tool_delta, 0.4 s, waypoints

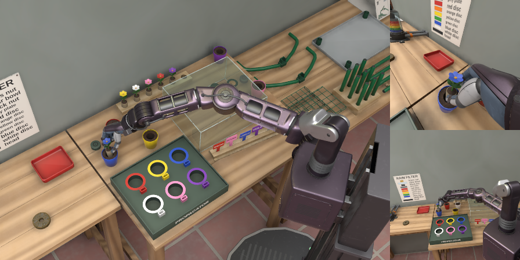R -247 1431 990, -21 89 -41, -86 3 50, 9, tips 13 25 105, 13 55 105, 5 37 59, -9 34 52, -18 33 48. Base. Camera 1511, 2 80 60, 100 -3 0

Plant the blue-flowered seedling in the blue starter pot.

R493501514500500500491t499504499i500496499m500500499r500500500l501501499 B500500500
